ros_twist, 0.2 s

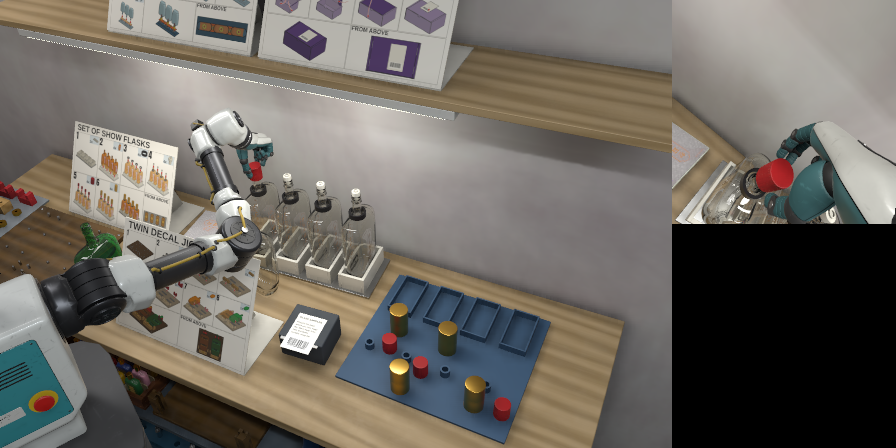R 433 -691 306, -1 -1 -100, 59 -81 0, 44, tips 15 17 124, 24 76 125, 6 76 125, -10 40 66, -22 40 59. Base. Camera -962 -173 1328, 67 -36 -65, -53 -85 -8

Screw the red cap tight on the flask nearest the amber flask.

twist: {linear: {x: 0.001, y: 0.004, z: 0.004}, angular: {x: 0.01, y: -0.01, z: 1.53}}
gripper: {position: 0.044}
thumb: {thumb_x: 0.000, thumb_y: 0.000, thumb_z: 0.000}
index: {index_x: 0.000, index_y: 0.000, index_z: 0.000}
middle: {middle_x: 0.000, middle_y: 0.000, middle_z: 0.000}
ring: {ring_x: 0.000, ring_y: 0.000, ring_z: 0.000}
little: {little_x: 0.005, little_y: -0.005, little_z: 0.004}
cmd_vel: {linear: {x: 0.000, y: 0.000}, angular: {z: 0.00}}
